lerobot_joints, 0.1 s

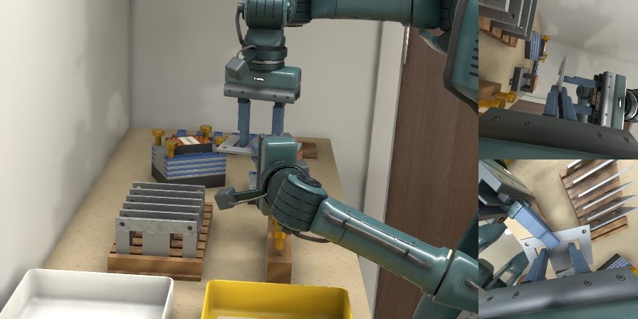R joints 86 26 -84 102 88 -95 10, 430 -65 178, -1 -1 -100, 91 -41 -1, 40. L joints 18 16 -28 99 102 -56 21, 434 -40 167, 9 -100 0, 1 1 100, 5. Torso joints 424. Base. Camera 646 1118 553, -15 -94 -32, -99 14 5
{"right_j1.pos": 86.0, "right_j2.pos": 26.1, "right_j3.pos": -83.8, "right_j4.pos": 101.7, "right_j5.pos": 87.7, "right_j6.pos": -95.5, "right_j7.pos": 9.7, "right_grip.pos": 36, "left_j1.pos": 17.7, "left_j2.pos": 16.4, "left_j3.pos": -27.5, "left_j4.pos": 98.9, "left_j5.pos": 102.1, "left_j6.pos": -56.2, "left_j7.pos": 20.8, "left_grip.pos": 4, "t1.pos": 423.9, "forward.pos": 0.0, "left.pos": 0.0, "turn_left.pos": 0.0}

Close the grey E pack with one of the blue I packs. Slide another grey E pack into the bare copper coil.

{"right_j1.pos": 86.0, "right_j2.pos": 26.1, "right_j3.pos": -83.8, "right_j4.pos": 101.6, "right_j5.pos": 87.7, "right_j6.pos": -95.5, "right_j7.pos": 9.7, "right_grip.pos": 25, "left_j1.pos": 17.7, "left_j2.pos": 16.4, "left_j3.pos": -27.5, "left_j4.pos": 98.9, "left_j5.pos": 102.1, "left_j6.pos": -56.2, "left_j7.pos": 20.8, "left_grip.pos": 15, "t1.pos": 424.0, "forward.pos": 0.1, "left.pos": 0.0, "turn_left.pos": 0.0}
